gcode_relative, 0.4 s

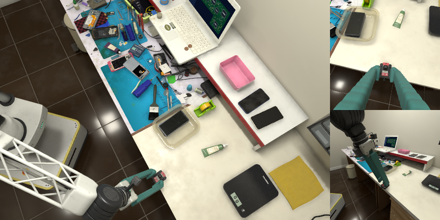R 991 -39 70, 26 33 -91, 78 -62 -1, 34. Camera 1048 -115 1179, -8 35 -93, 96 27 1

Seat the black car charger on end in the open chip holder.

G91 G1 X-24.2 Y-30.5 Z55.8 A1.8 B-1.8 C-0.1 S34.0
